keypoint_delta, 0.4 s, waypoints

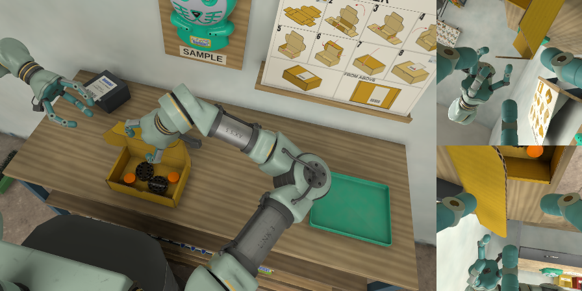R -155 642 429, -45 86 26, -65 -11 -75, 66, tips 0 -42 146, 35 21 147, -35 21 147. L -345 655 523, 79 41 -45, -6 79 61, 66, tips 0 41 146, 36 -21 146, -36 -20 147. Base. Camera 884, 3 84 54, 100 -4 0

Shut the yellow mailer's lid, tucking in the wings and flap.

R581475507474497494482483478t500500500i502500500m498500500 L537520525520466477432514443t500500500i500500500m500500500 B500500500
